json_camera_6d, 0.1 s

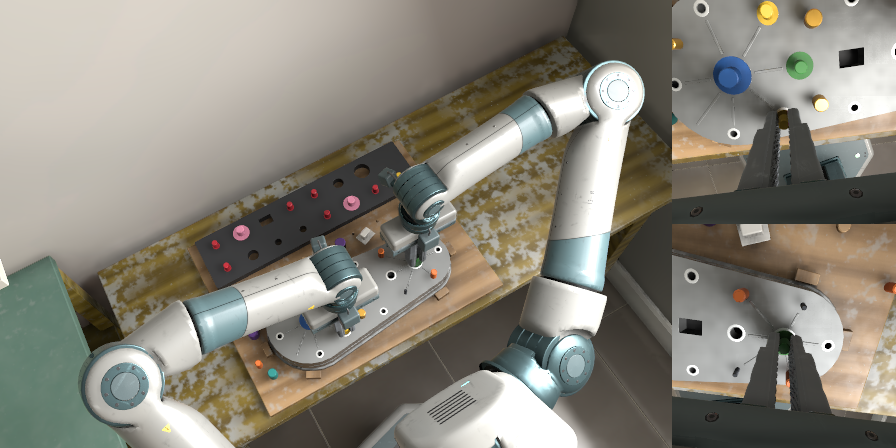R 154 63 1316, 7 44 89, 87 -46 16, 12. L 16 190 1264, 8 44 89, 87 -46 15, 10. Base. Camera 1292, -8 -44 -89
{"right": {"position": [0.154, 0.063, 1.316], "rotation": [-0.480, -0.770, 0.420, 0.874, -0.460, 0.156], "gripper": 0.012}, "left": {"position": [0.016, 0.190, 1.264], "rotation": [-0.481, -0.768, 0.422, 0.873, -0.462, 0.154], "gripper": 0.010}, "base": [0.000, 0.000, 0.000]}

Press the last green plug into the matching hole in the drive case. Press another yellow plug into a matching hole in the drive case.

{"right": {"position": [0.155, 0.070, 1.329], "rotation": [-0.480, -0.770, 0.420, 0.874, -0.460, 0.155], "gripper": 0.000}, "left": {"position": [0.017, 0.197, 1.277], "rotation": [-0.481, -0.769, 0.422, 0.873, -0.462, 0.154], "gripper": 0.000}, "base": [0.000, 0.000, 0.000]}
